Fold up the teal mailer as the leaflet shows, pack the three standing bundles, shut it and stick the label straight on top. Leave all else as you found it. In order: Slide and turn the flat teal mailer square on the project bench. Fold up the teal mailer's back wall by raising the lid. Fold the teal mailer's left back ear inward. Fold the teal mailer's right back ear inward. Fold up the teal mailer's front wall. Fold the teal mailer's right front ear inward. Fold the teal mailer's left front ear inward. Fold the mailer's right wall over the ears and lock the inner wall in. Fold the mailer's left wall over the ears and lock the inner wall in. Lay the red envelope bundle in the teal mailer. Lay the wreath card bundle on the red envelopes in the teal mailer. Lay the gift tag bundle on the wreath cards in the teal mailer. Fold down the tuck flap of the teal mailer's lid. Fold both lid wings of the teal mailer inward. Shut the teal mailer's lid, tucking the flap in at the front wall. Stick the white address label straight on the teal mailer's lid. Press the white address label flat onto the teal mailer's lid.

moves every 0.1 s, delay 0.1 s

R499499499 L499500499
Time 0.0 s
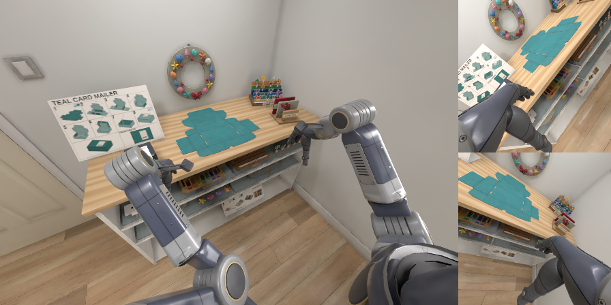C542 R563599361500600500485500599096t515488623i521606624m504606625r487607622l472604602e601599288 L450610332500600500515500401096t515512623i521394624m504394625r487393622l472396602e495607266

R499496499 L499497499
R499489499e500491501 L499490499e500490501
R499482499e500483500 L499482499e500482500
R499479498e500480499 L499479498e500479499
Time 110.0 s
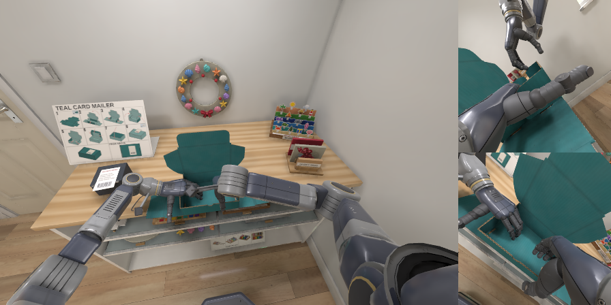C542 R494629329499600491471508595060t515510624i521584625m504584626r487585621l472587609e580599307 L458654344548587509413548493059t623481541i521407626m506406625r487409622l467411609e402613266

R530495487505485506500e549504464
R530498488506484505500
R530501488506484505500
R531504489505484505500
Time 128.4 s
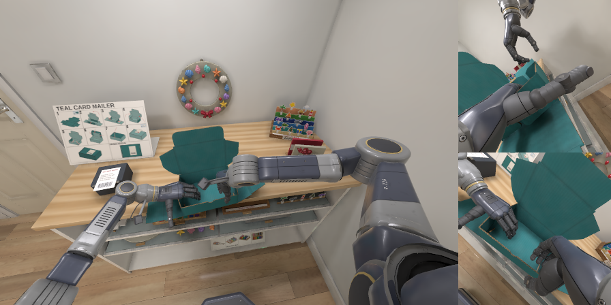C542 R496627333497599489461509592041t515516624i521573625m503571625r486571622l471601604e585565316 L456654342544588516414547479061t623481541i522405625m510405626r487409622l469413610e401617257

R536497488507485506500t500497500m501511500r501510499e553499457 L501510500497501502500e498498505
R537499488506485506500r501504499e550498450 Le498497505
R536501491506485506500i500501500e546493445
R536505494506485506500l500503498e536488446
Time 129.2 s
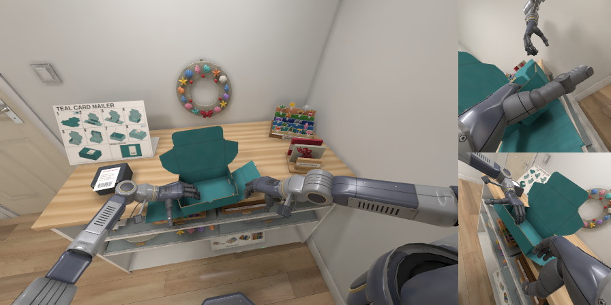C542 R525630327482598502427485567060t515509624i521584625m504585625r487584621l472601604e619557278 L456654342544588516414547479061t623481541i522405625m510405625r487409622l469413610e400617257

R519509506504494502500l500497501
R517509504503494503500l500497501
R516509503503493503500l500496502
R518510503504493503500l501494503
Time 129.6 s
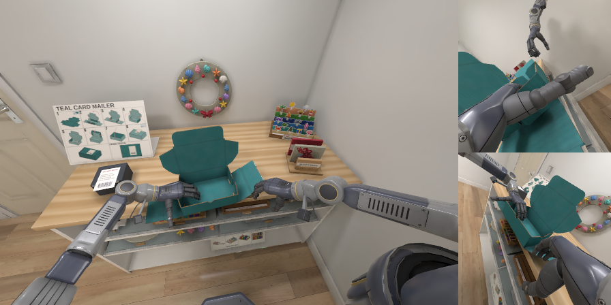C542 R533634329477597505422478559060t515509624i521584625m504585625r487584621l472598605e622561268 L456654342544588516414547479061t623481541i522405625m510405625r487409622l469413610e400617257

R526515505505490503500l500493503
R536520507506486504500e491553470
R540522508507484506500l500496501e488544481
R541523508507484506500l500498500e488534494
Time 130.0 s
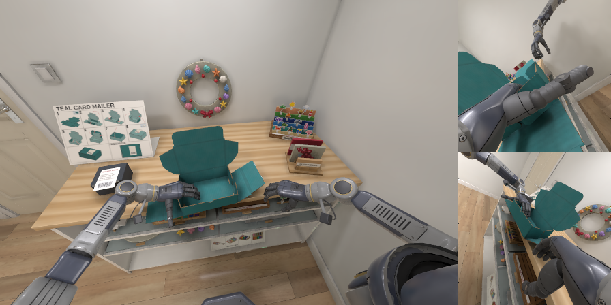C542 R546641332469595508415469543060t515509624i521584625m504585625r487584621l472590609e621584254 L456654342544588516414547479061t623481541i522405625m510405626r487409622l469413610e400617257

R540523508507484506500l500498500e489525506
R537521507506485505500l500498500
R523513504504491503500
hold
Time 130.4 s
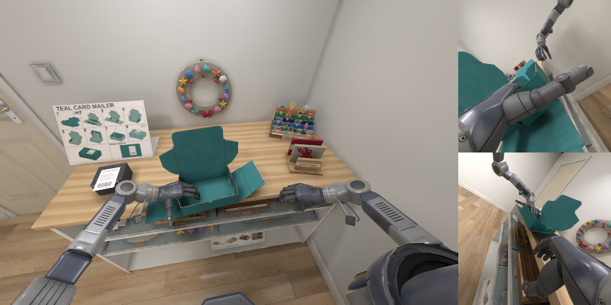C542 R563650335458590510412457520060t515509624i521584625m504585625r487584621l473587609e615597255 L455654342544588516414547479060t623481541i522405625m510405625r487409622l469413610e399617257

L501510499
hold
hold
hold
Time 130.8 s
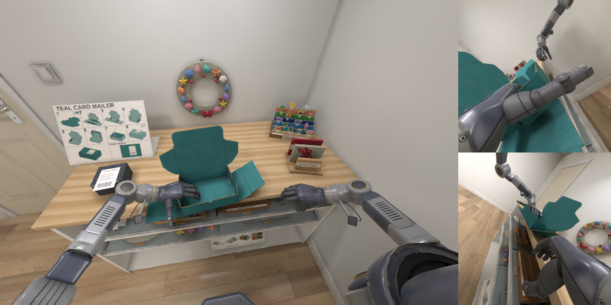C542 R563650335458590510412457520060t515509624i521584625m504585625r487584621l473587609e615597256 L456654342544588516414547479060t623481541i522405625m510405625r487409622l469413610e400617257

R501501501
hold
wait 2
R500500500t505502501i500504500
Rt529516500i501516498m500511502r500505501l500501500
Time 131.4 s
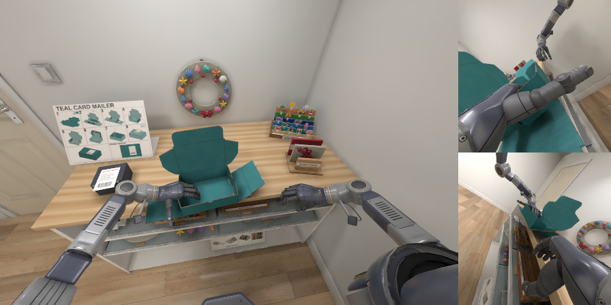C542 R563651335459591510412457520060t515509624i521584625m504585625r487584621l473587609e615597256 L456654342544588516414547479060t623481541i522405625m510405625r487409622l469413610e400617257

Rt550541487i503537490m500536498r499518500l497508498
Rt550563469i504546480m500550490r497539492l493519492
Rt521572455i504541475m501548482r496546483l490526485
Rt492558461i503522482m501534479r497535482l491524483
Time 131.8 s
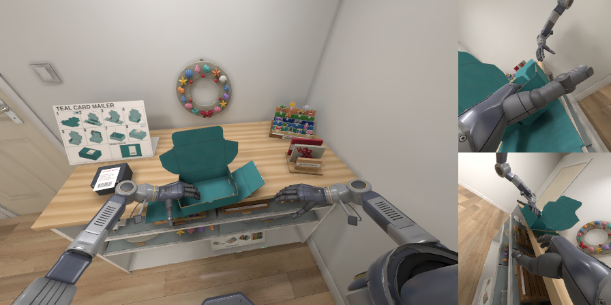C542 R563651335459591510412458520049t575570598i525633607m504635618r485622615l466605602e615597256 L456654342544588516414547479060t623481541i522405625m510405625r487409622l469413610e400617257

Rt484533477i501509491l494518483
Rt489513491i501503496m500508491r499510491
Rt493504499r499506494l499504496
R497503510t496502500r499505495l500501498
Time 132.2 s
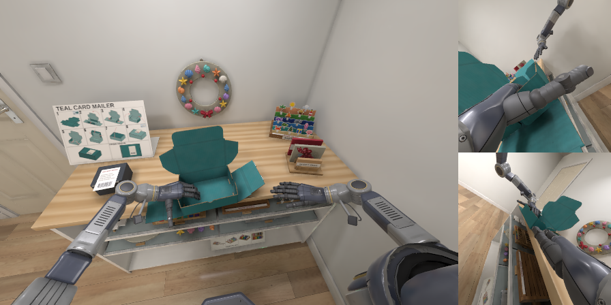C542 R563651335459591509412457520030t559602574i527642598m505652603r483641601l460622586e615597256 L456654342544588516414547479060t623481541i522405625m510405625r487409622l469413610e400617257

R493508528
R488511540e490502542
R486511542e487500544
R484508536t501500500l500500501e486501537
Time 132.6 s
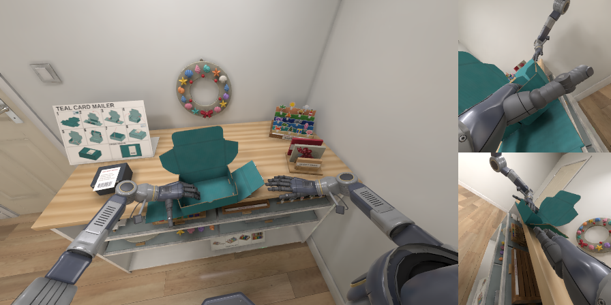C542 R560654348458590509412457520029t556604575i527643597m505653602r482645597l460622585e613598267 L456654342544588516414547479060t623481541i522405625m510406625r487409622l469413610e400617257

R478504528l500500501
R475499517t499500500
R475494504t498501500
R479487499501499500500t499500500l500500499
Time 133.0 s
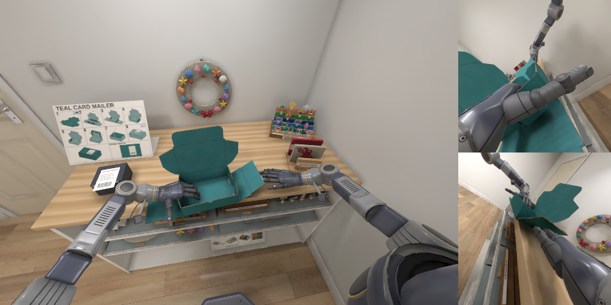C542 R549655358459591509412458520029t556604575i527643597m504653602r482645597l460622586e607599280 L456654342544588516414547479060t623481541i522405625m510405625r487409622l469413610e400617257

R483480499500495500500e502489509
R484475502500492500500e501483516
R482476503500489500500m500499502
R478480504500487500500l500500501
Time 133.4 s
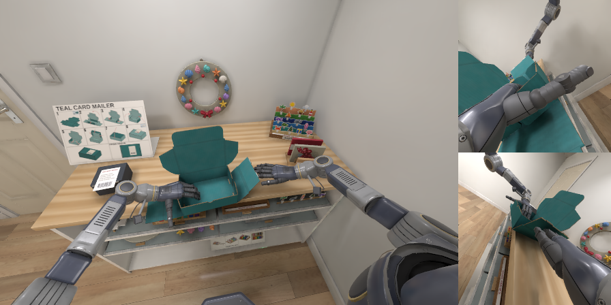C542 R542646358458591506410458512029t555604575i527643597m504652602r482645597l460622585e607595283 L456654342544588516414547479060t623481541i522405625m510406625r487409622l469413610e400617257

R476484505500485500500
R475487507500484500500m500502498l500500501
R475490508500483500500
R481493506500486500500m500503496
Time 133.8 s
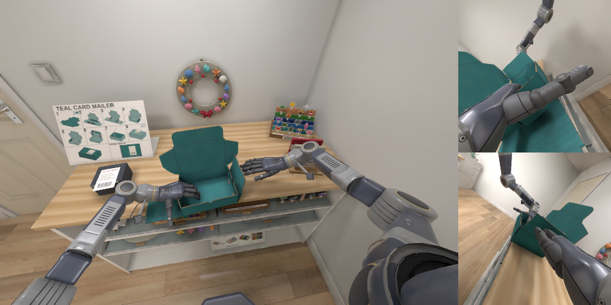C542 R532640360458591496410458490029t555604574i527643597m504652604r482645597l460623586e601591296 L456654342544588516414547479060t623481541i522405625m510405625r487409622l469413610e400617257

R490497502
Rm501502497l500500499
hold
R501501500m501501499
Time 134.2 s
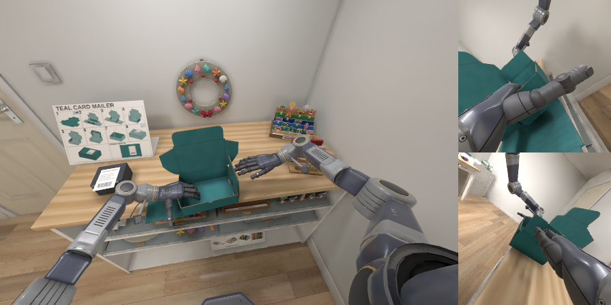C542 R528638361459591492411458482030t555604574i527643597m504654601r482645597l460622586e594589303 L456654342544588516414547479060t623481541i522405625m510405625r487409622l469413610e400617257

Rm500499502
Rt511493504i499496505m500496504
Rt523468521i497489512m499486513r501494506l501499502
Rt514438538i495474521m499470519r503482515l503497505
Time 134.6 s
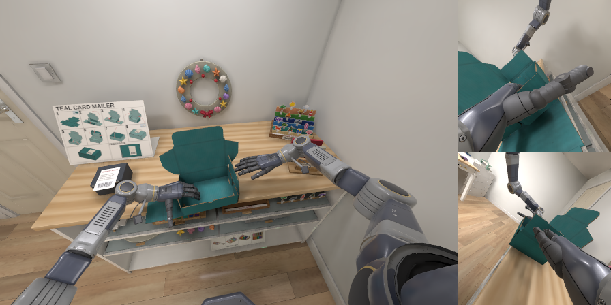C542 R528638361459591492411458483031t561600577i526641600m505652604r482645598l460623585e594589303 L456654342544588516414547479060t623481541i522405625m510405625r487409622l469413610e400617257

Rt480414545i496472520m500468517r504476518l507491511
Rt442413530m500474510r504472516l510484515
Rt450443512i499486507m500483505r503481510l507488510
Rt466470499m500487503r502486506l504494505
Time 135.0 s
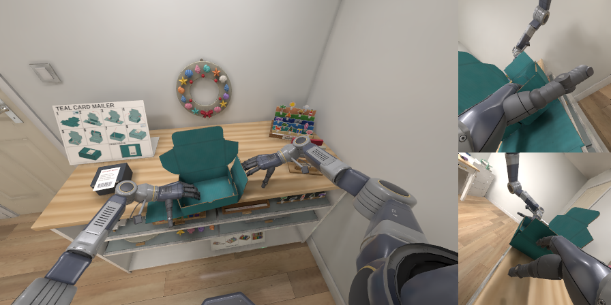C542 R528638361459591492411458483096t529498626i522611622m504613624r487613619l470609599e594589303 L456654342544588516414547479060t623481541i522405625m510405625r487409622l469413610e400617257

Rt488489497i499495502m500489502r501494502l502496503
R498498501501499500500t493504500i499492502m500491501r500494501l502494504
R490487509504496501500t496515501i500483502m500488500r500488500l502489506e491490512
R481476517507493502500t498515501i500485501m500489500r500488500l501491505e483484520
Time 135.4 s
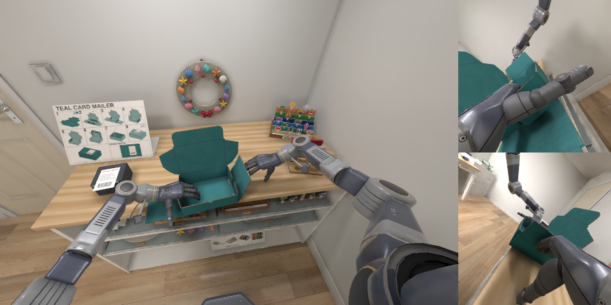C542 R528637362458591493411458481094t516492624i521602625m504601626r488605622l472603603e594589303 L456654342544588516414547479060t623481541i522405625m510405625r487409622l469413610e400617257

R479477513508495502500t499512500i500489500m500489499r500489500l500492504
R481485504508498502500t500510500i500490500m500489500r500489500l500492503
R483491499509500502500t500510500i500489500m500488500r500489500l500490503
R482495498508500502500t500508500i500496500m500498500r500491500l500491502
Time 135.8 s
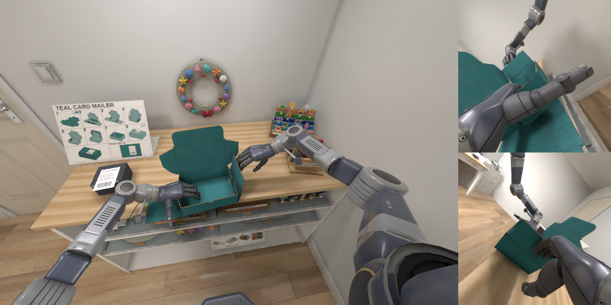C542 R519629367456590501414458470061t515509625i521585626m504585625r488589622l472591608e590584308 L456654342544588516414547479061t623481541i522405625m510405625r487409622l469413610e400617257

R480497497508500503500t501524496i500489499m500495499r500492500l500491500
R480498498508500502500t503538489i499480496m500490497e502502497
R481499497507501501500t503535489i499479496m500488498
R482501497506501500500t499483503i500506501m500502501
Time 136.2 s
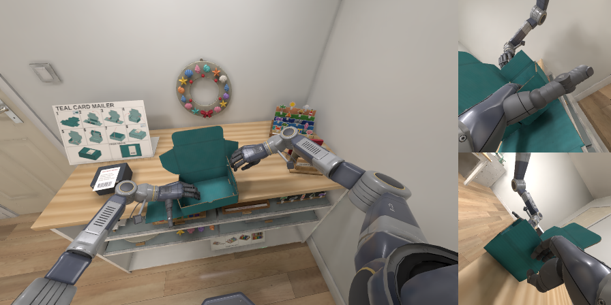C542 R511627366454588512415460465016t517540619i520567624m504574623r488580622l472581609e592586306 L456654342544588516414547479061t623481541i522405625m510405625r487409622l469413610e400617257

R482503497506501499500i501515503
R482503497506501498500m499511503
R483505496506501498500
R483508496506501498500i500510501m500502500e498500502
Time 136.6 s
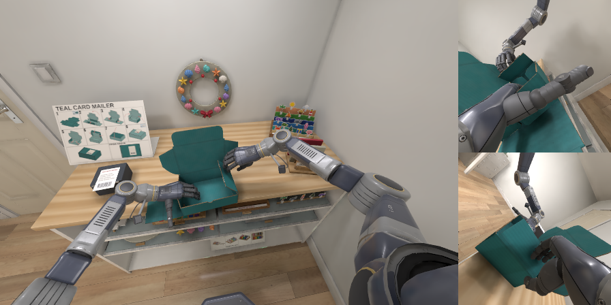C542 R503628365455587521414465463043t515517624i521570625m504580626r488579622l472581609e592587306 L456654342544588516414547479060t623481541i522405625m510406625r487409622l469413610e399617257

R484509497505501498500i500511501m500498499
R486510497505501498500i500510500
R490510497505502497500i500507500
R493509497504503495500
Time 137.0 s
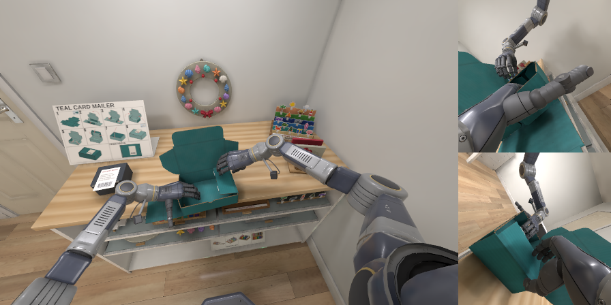C542 R497632364458586529412470462050t515515624i521581625m504579625r488579622l472581609e591588306 L456654342544588516414547479060t623481541i522405625m510405625r487409622l469413610e400617257

R495508497504503494500
R496508497504503495500t500501500i501502500r500498500l500499500
R497506498502502497500t501508499i500497500m500499500r500496500l500497500
Rt502515499i500493500m500497500
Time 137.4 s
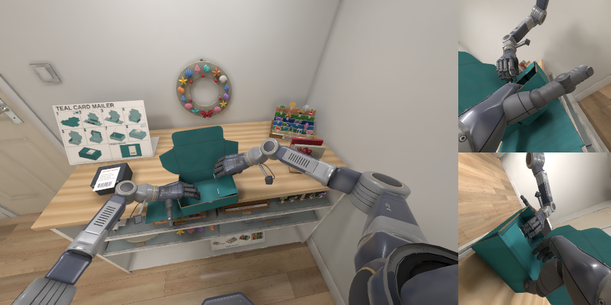C542 R496635363466587536409479465054t514513624i521584625m504579625r488578622l472580609e592586306 L456654342544588516414547479060t623481541i522405625m510405625r487409622l469413610e400617257

Rt502522496i500488499m500495499
Rt503523496i500489499
Rt502517497i500494499m500498499
R496501498500499500500t502519497i500495500
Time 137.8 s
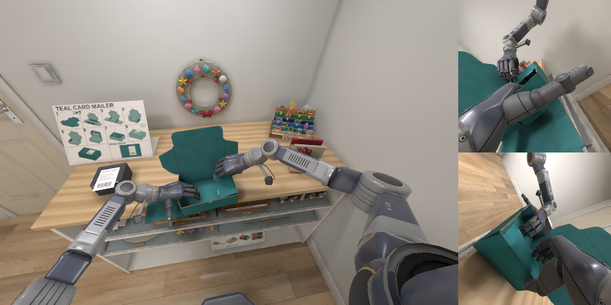C542 R496635364467587536408480465043t514518624i520577625m504574624r488575622l472578609e592585306 L456654342544588516414547479060t623481541i522405625m510406625r487409622l469413610e399617257

R497509497503501497500t504532491i500488498m500496499
R498518495506503493500t505542484i500482496m501493498e502493501
R497522495508504492500t506540485e501490503
R495523495508504493500t508535488i500484497m500492499r500495500l500494500e499491504
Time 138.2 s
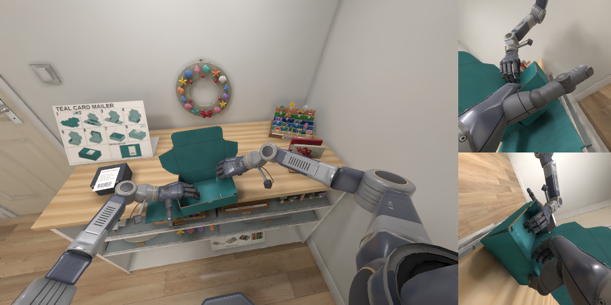C542 R498640365477586546405491469020t510533620i520568623m505568622r488575622l472578609e593582307 L455654342544588516414547479060t623481541i522405625m510406625r487409622l469413610e399617257

R495520496508504495500t508522493i500490498m500495500r500493500l500493500e499493503
R497518496508502497500t506510498i500496500m500499501e500497501
R500518497507501498500t505503500i501499500m500502501
R500517498506501498500t505499502i501501501m500503502
